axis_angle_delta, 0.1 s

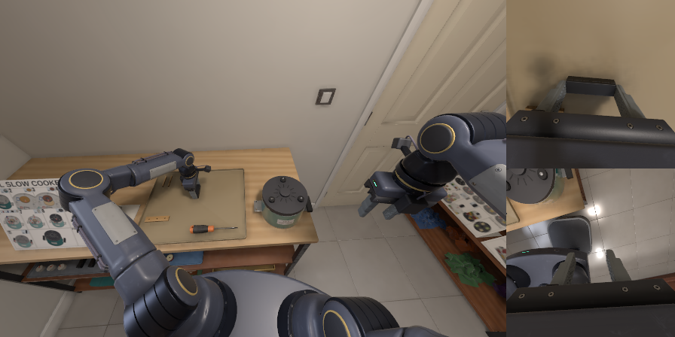R 279 -262 1222, 0 0 -100, 0 -100 0, 48. L 517 352 887, 0 0 -100, -98 -18 0, 75. Base. Camera 51 9 1592, 67 7 -74, 11 -99 0

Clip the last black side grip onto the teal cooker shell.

left position: 0.0 -0.1 0.6; rotation: 0.69 -0.68 -0.26 0.1; gripper: 6.0
base: 0.0 0.0 0.0
